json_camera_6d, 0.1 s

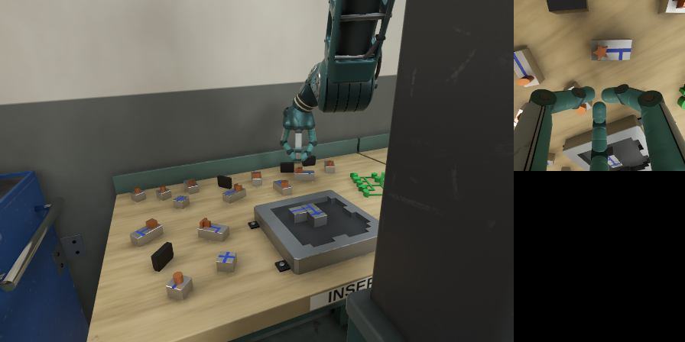R 126 -38 868, 4 94 35, 78 19 -60, 11, tips 0 -15 148, 11 6 147, -11 7 147. Base. Camera 366, -5 -93 -36
{"arm": {"position": [0.126, -0.038, 0.868], "rotation": [0.624, -0.295, 0.724, 0.781, 0.188, -0.596], "gripper": 0.011, "thumb": [0.000, -0.015, 0.148], "index": [0.011, 0.006, 0.147], "middle": [-0.011, 0.007, 0.147]}, "base": [0.000, 0.000, 0.000]}

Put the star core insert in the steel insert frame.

{"arm": {"position": [0.137, -0.051, 0.903], "rotation": [0.676, -0.288, 0.678, 0.736, 0.214, -0.643], "gripper": 0.000, "thumb": [0.000, 0.001, 0.140], "index": [-0.008, -0.005, 0.135], "middle": [0.008, -0.004, 0.135]}, "base": [0.000, 0.000, 0.000]}
